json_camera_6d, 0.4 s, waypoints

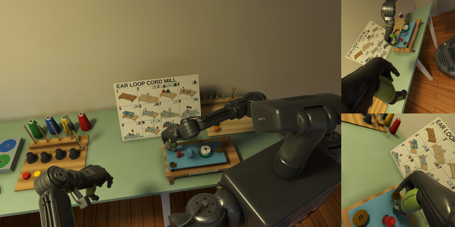R -4 154 1132, 3 71 70, -70 -49 52, 8, tips 15 31 124, 16 63 125, 7 45 63, -10 42 56, -22 42 51. L -230 263 839, 4 71 71, -61 58 -54, 25, tips 15 -19 125, 15 -74 125, 7 -44 74, -10 -40 66, -21 -39 60. Base. Camera 1770, -3 -70 -71
{"right": {"position": [-0.004, 0.154, 1.132], "rotation": [-0.710, 0.511, -0.485, -0.704, -0.485, 0.519], "gripper": 0.008, "thumb": [0.015, 0.031, 0.124], "index": [0.016, 0.063, 0.125], "middle": [0.007, 0.045, 0.063], "ring": [-0.010, 0.042, 0.056], "little": [-0.022, 0.042, 0.051]}, "left": {"position": [-0.230, 0.263, 0.839], "rotation": [0.794, 0.407, -0.452, -0.606, 0.580, -0.544], "gripper": 0.025, "thumb": [0.015, -0.019, 0.125], "index": [0.015, -0.074, 0.125], "middle": [0.007, -0.044, 0.074], "ring": [-0.010, -0.040, 0.066], "little": [-0.021, -0.039, 0.060]}, "base": [0.000, 0.000, 0.000]}

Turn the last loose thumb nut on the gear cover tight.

{"right": {"position": [-0.004, 0.155, 1.131], "rotation": [-0.999, 0.030, 0.020, -0.007, -0.705, 0.709], "gripper": 0.000, "thumb": [0.018, 0.045, 0.120], "index": [0.018, 0.046, 0.119], "middle": [0.007, 0.045, 0.063], "ring": [-0.010, 0.041, 0.057], "little": [-0.021, 0.041, 0.051]}, "left": {"position": [-0.230, 0.263, 0.840], "rotation": [0.794, 0.407, -0.452, -0.607, 0.579, -0.544], "gripper": 0.025, "thumb": [0.015, -0.019, 0.124], "index": [0.015, -0.074, 0.125], "middle": [0.007, -0.044, 0.074], "ring": [-0.010, -0.040, 0.065], "little": [-0.022, -0.039, 0.059]}, "base": [0.000, 0.000, 0.000]}
